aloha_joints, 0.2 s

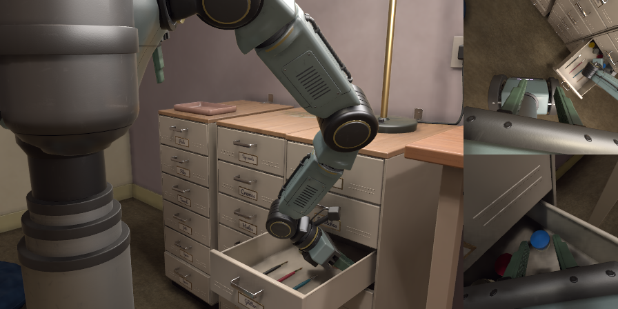R joints 37 42 -100 67 20 -78 151, 324 -498 27, 9 -78 -62, -99 -12 1, 41. L joints 95 9 -84 118 88 -92 100, 305 -44 468, 15 -8 -98, -14 -99 6, 47. Torso joints 96. Camera -591 -284 530, 97 7 -25, 7 -100 -1
[1.667, 0.165, -1.459, 2.053, 1.542, -1.611, 1.750, 0.43, 0.651, 0.734, -1.741, 1.177, 0.354, -1.359, 2.638, 0.37, 0.096]

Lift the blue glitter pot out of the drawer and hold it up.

[1.650, 0.157, -1.497, 2.083, 1.410, -1.556, 1.709, 0.43, 0.645, 0.726, -1.739, 1.143, 0.353, -1.335, 2.631, 0.24, 0.096]
